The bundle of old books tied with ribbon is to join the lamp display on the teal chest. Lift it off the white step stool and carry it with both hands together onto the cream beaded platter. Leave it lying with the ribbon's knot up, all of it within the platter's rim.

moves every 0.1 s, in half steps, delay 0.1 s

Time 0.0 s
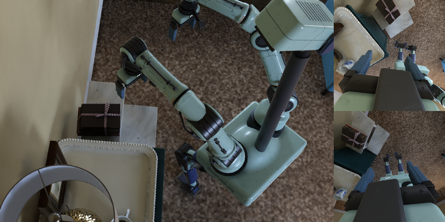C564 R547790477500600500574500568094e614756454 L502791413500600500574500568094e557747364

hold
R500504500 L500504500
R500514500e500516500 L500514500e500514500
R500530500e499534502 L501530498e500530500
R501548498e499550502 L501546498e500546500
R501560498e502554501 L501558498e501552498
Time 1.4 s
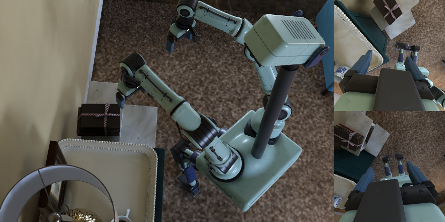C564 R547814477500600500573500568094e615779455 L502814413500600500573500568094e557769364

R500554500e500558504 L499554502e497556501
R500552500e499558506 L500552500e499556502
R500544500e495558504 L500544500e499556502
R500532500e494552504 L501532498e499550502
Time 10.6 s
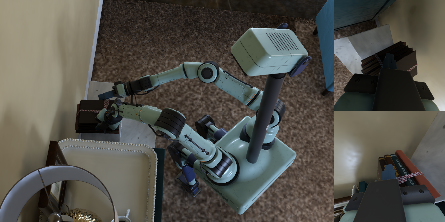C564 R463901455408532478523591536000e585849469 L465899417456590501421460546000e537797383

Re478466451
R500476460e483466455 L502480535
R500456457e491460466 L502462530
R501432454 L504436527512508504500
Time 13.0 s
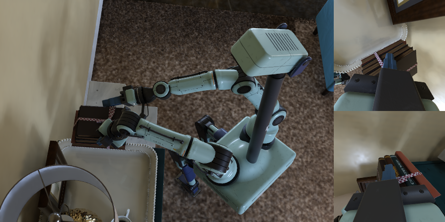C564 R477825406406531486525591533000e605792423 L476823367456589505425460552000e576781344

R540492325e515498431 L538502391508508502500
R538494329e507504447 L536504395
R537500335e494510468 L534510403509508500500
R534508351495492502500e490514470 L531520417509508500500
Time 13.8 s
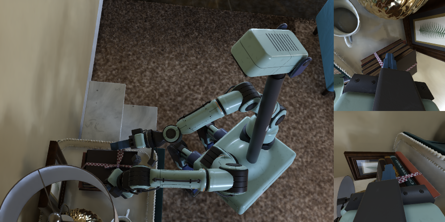C564 R486833369406531487526591534000e605795410 L486831330455589506426459552000e587785331

R509522460 L504532527
R508514463 L502526530
R508510462 L503520529
R508506462 L503516529
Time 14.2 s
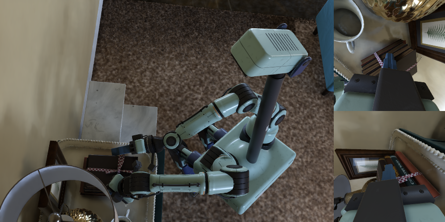C564 R486839368406531486525591533000e603796410 L486837329455589506426459553000e587785330

R508506463 L502510530
L501504532
hold
hold
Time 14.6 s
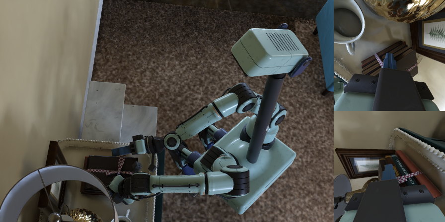C564 R486839367406530486524591533000e603796411 L486839328454589506426458552000e587785330

R503504477 L502500521505504498500
R504502488500494500500 L501498512504502497500
R502498501 L502494501502498496500
R504492513503496499500 L506488492499496497500
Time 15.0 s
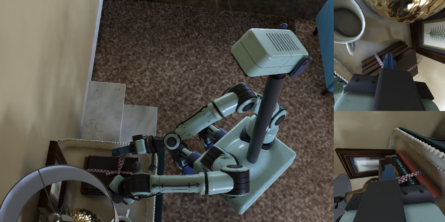C564 R486839367406530485524591533000e603796411 L486839328455589505425459552000e587785331

R518480536 L526474489
R530462560500500500540 L552458486500496500540
R548448578500500500540 L579442491500498500540
R556438587500500500540 L596430493500500500540
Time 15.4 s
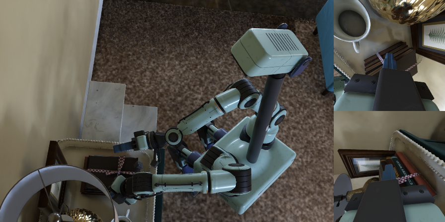C564 R490836374406531484524591534024e608791418 L491834327455589503424460550015e594784331

R561436592500500500540 L600426493500500500540
R558440588500500500540 L598430494501500498540
R548452569500500500516 L579444495501500498525
R534464551 L558458496
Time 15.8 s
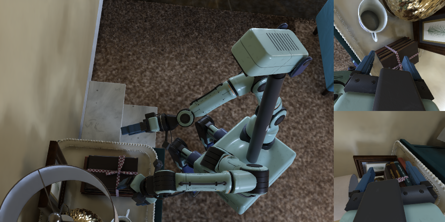C564 R500825389406530484524591534094e620783430 L508822325455589503423460550092e608786332

R519480528 L533476497
hold
hold
hold
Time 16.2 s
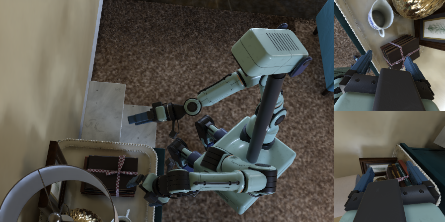C564 R503821394406530484524591534094e624782433 L513818325456589503423460550094e611786333

hold
hold
hold
hold
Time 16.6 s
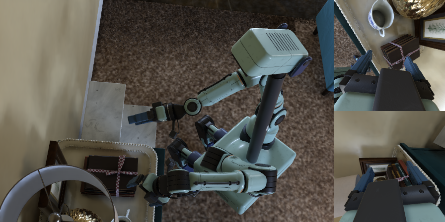C564 R503821394406531484524591534094e624782433 L513818325456590504423460550094e611786333

hold
hold
hold
hold
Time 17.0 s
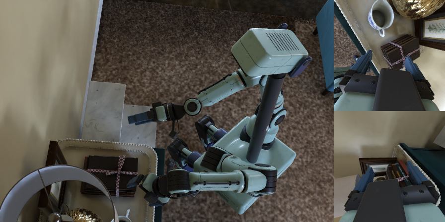C564 R503821394406531484524591534094e624782432 L513818325456590504423460550094e611786333

hold
hold
hold
hold
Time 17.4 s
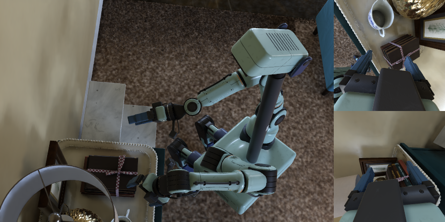C564 R503821394406531484524591534094e624782432 L513818325456590504423460550094e611786333

hold
hold
hold
hold
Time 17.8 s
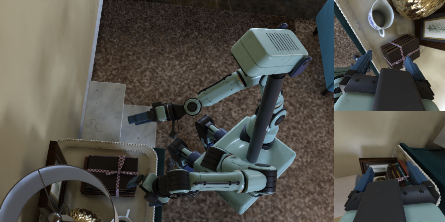C564 R503821394406531484524591534094e624782432 L513818325456590504423460550094e611786333

done
